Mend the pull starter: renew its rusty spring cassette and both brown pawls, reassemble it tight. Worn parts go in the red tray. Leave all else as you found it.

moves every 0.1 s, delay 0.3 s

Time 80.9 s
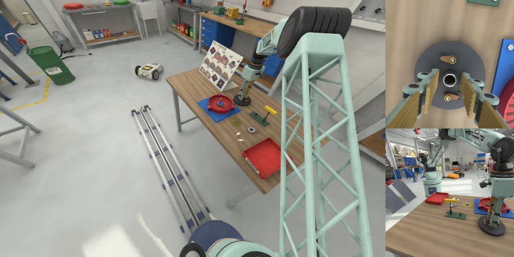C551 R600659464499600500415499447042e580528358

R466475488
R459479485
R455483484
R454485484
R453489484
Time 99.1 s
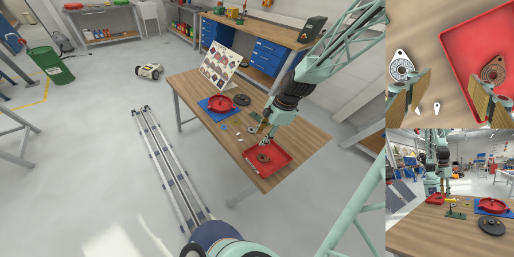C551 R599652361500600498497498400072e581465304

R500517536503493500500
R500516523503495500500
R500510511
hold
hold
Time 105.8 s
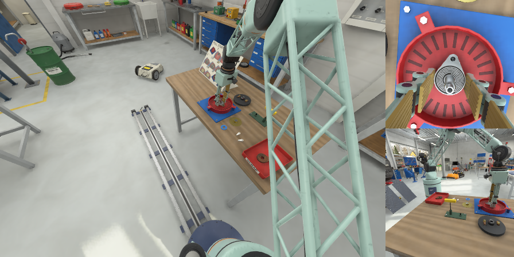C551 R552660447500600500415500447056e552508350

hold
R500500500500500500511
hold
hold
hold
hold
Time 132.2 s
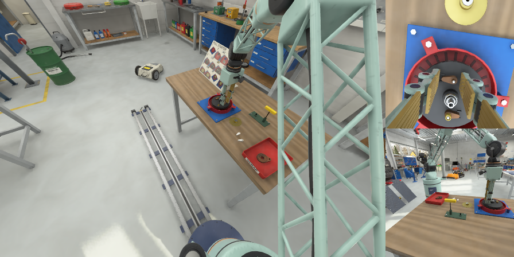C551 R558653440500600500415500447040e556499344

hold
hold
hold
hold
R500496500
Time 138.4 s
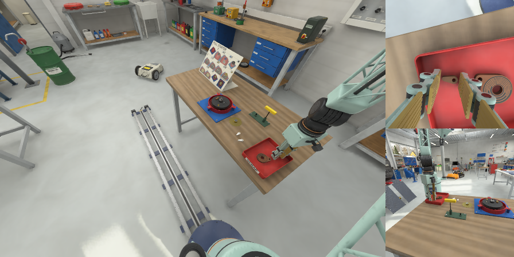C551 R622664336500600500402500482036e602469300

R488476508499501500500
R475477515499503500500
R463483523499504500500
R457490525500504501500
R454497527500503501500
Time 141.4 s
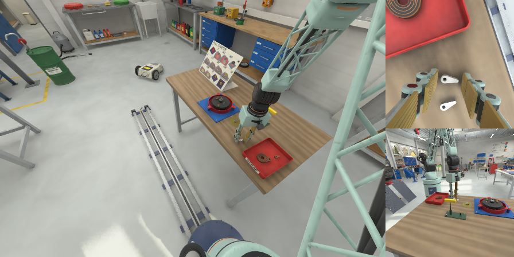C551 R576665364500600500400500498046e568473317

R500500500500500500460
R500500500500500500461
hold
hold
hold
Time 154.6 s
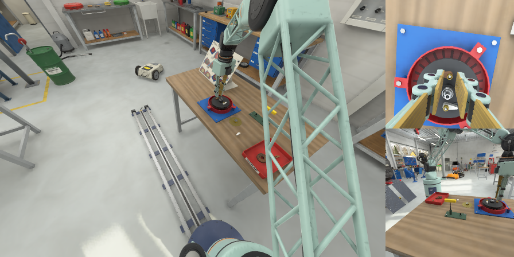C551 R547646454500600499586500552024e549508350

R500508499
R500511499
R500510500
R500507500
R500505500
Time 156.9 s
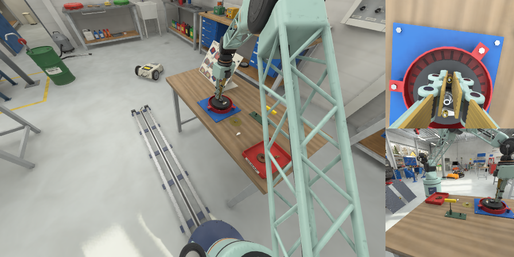C551 R547651454500600500586500552010e549509351

R526503512
R520522509
R510526505
R504516502
R500507500
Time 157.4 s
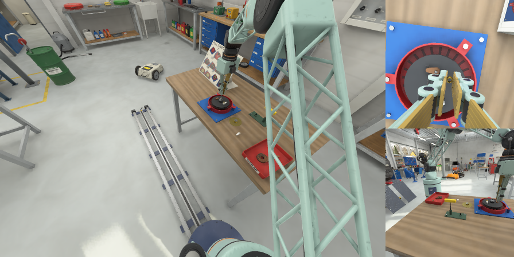C551 R555645458500600499586501552010e554511352

R500505500
R500503500
hold
hold
R500500500500500500510
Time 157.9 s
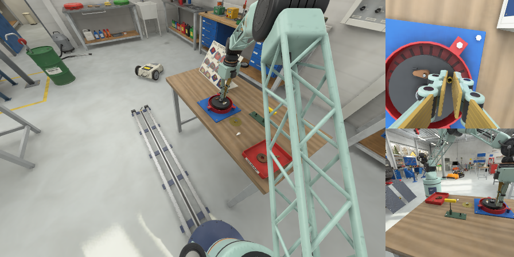C551 R557654459500600500586500552010e555515354

hold
hold
hold
hold
hold
R500496500
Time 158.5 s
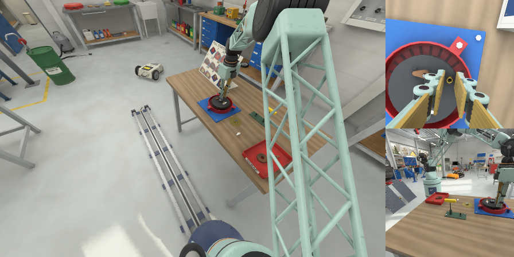C551 R557654459500600500586500552021e555515354

R500492500
R500486500
R499482500500500500519
R495477498
R489475495
R479486490
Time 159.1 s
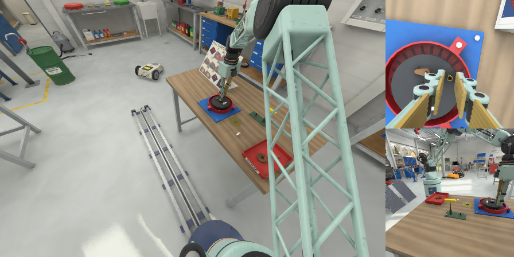C551 R557650459500600500586500552020e555514353

R472500487
R475512489
R484513493
R493508497
hold
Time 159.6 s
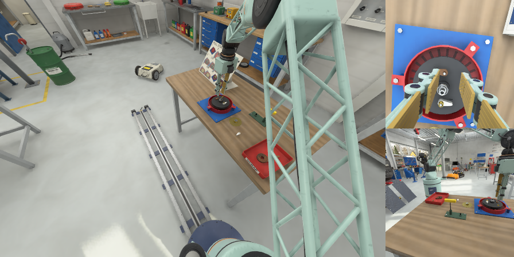C551 R548644455500600500586500552040e551507349

hold
hold
R500507499
R500513499
R500514499
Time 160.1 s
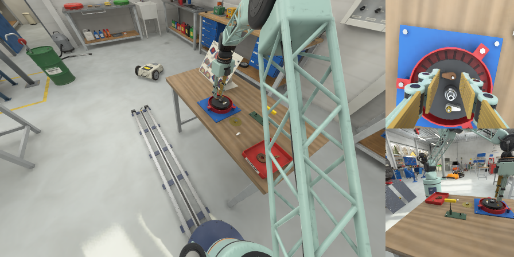C551 R545646453500600500586500552040e548507349

R500510500
R500506500
R500505500
R500503500
R500502500
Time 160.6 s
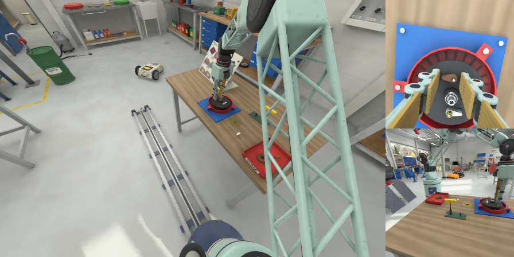C551 R545651453500600500586500552040e548509350

hold
R500500500500499500460
hold
hold
hold
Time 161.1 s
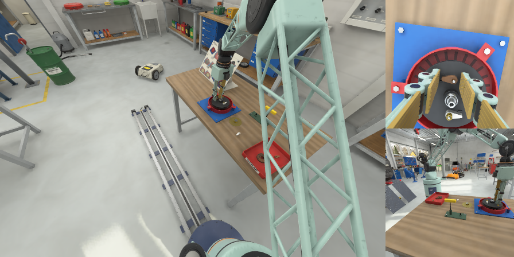C551 R545653453500600500585500552040e548510351

hold
hold
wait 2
R500496500
R500492500
R500486500
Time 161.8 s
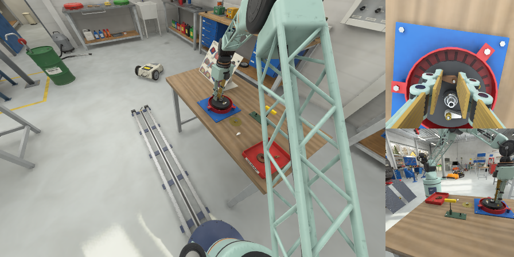C551 R545653453500600500585500553028e548510351

R501482498
R506475490
R513471480
R521475468
R526484459
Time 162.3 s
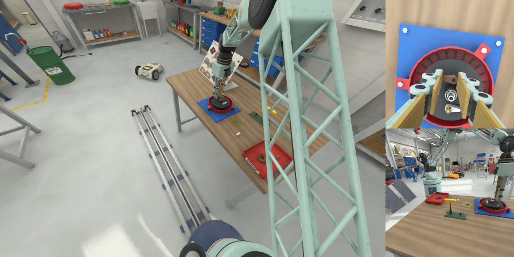C551 R546647452500600500585500553028e548507349

R530492454
R531495453498499500500
R530499453
R530502453
R530504454
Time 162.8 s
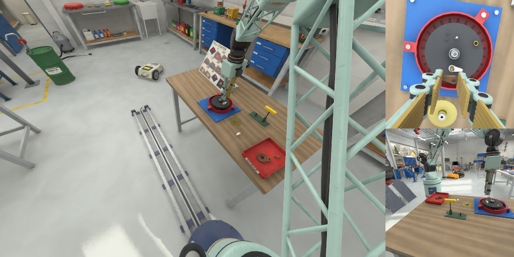C551 R558637434500600502585499553028e555489335

R530504454
R530505454
R530506453498499499500
R531507454
R530508454
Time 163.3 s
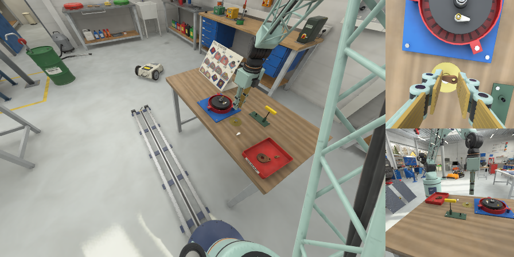C551 R574639410499600502585500553028e564476322

R530508454
R530509454
R530510454498499499500
R529511455
R529511455
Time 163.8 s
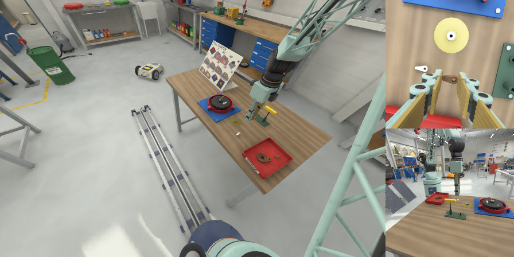C551 R590643386500600502584499554028e573468311

R529511455
R530512455
R529513457
R523512465
R516510475498499499500
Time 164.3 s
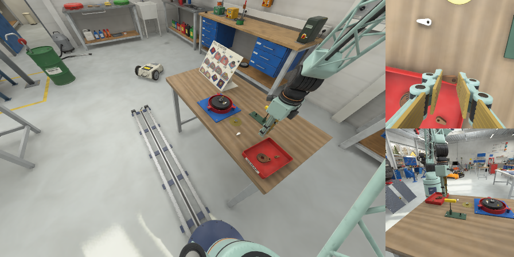C551 R606648363500600502583500555028e583464303

R508506487498499499500
hold
hold
R500501501
hold
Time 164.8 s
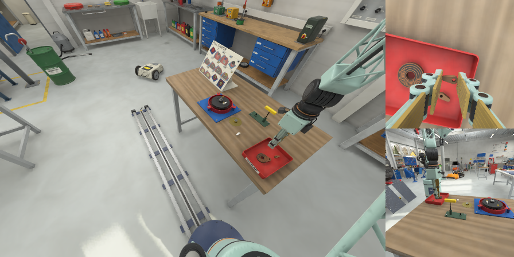C551 R615653349500600501583500556028e592464298

hold
R500507500
R501514499
R501519500
R500517499
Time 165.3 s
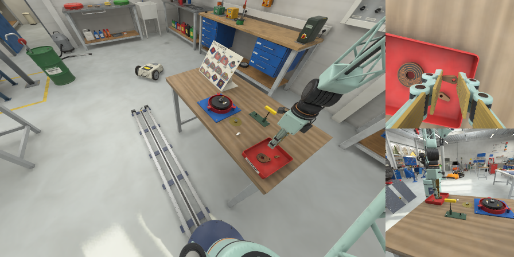C551 R615653349500600500583500556028e592464299

R500515500
R500512500
R500508500
R500506500
hold
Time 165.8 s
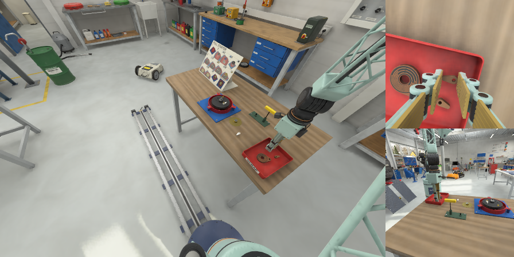C551 R615663349500600500583500556028e595470306

R500501500
hold
hold
R500500500500500500510
R500500500500500500507
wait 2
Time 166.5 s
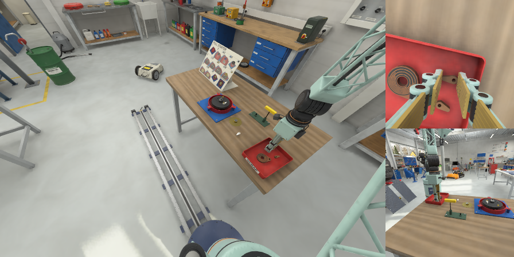C551 R615664349500600500583500556028e595471307

hold
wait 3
R500495500
R500489500
R500482500
R498478502500500500510
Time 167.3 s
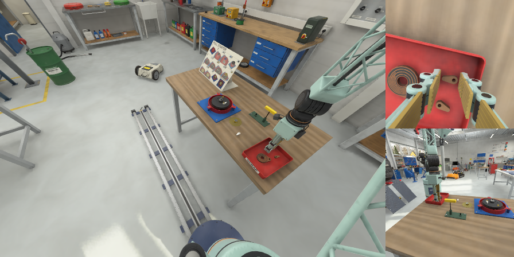C551 R615664349500600500583500556036e595471307

R486478509
R472482518
R461491527
R456499531500499500500
R453506532
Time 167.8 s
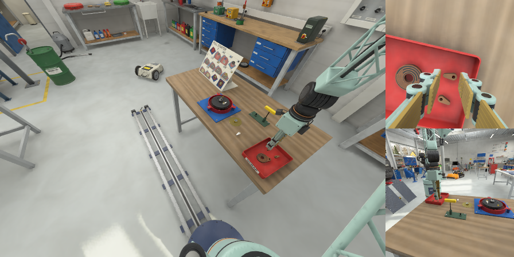C551 R613655350500600500583500556037e591465301

R452509532
R453510532
R455512530501499502500
R464513524
R475512517
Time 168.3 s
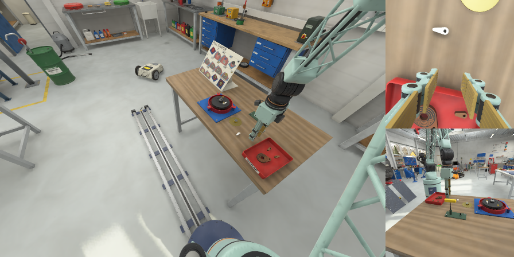C551 R591654365502600499583499556046e575467309

R487508509
hold
hold
hold
R500503502
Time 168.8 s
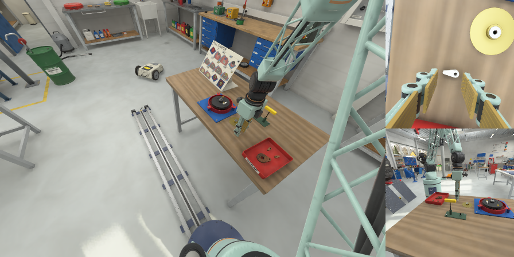C551 R574660375501600499582499557046e566473318

R500505504
R501506504
R501506502
R500507501
R499508500
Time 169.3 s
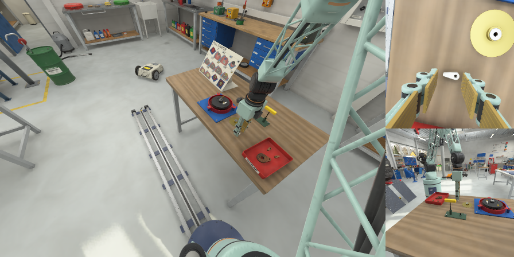C551 R574661376500600500582500557046e566473318

R500507500
R500505500
R500503500
R500502500
R500501500500501500460
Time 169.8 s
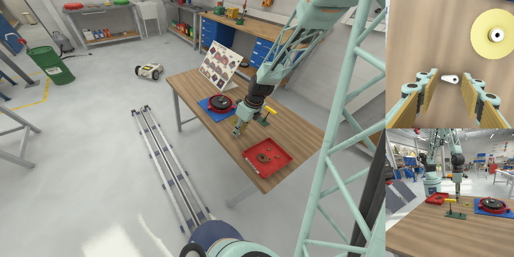C551 R574664377500600500582500557046e567476321

R500501500500501500460
R500500500500500500460
R500500500500500500463
hold
hold
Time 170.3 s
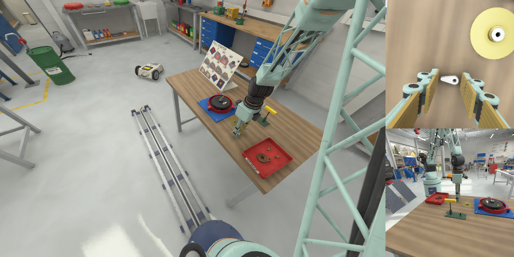C551 R574666377500600500583500556037e567477322

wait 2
R500498500
R499494502
R495484512
R491474525
R487471537
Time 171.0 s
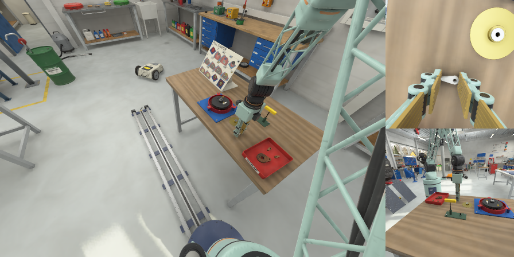C551 R574665377500600500583500556032e567476322

R484476545500501500500
R482481550
R481483551501501500500
R482485552501501500500
R481487552
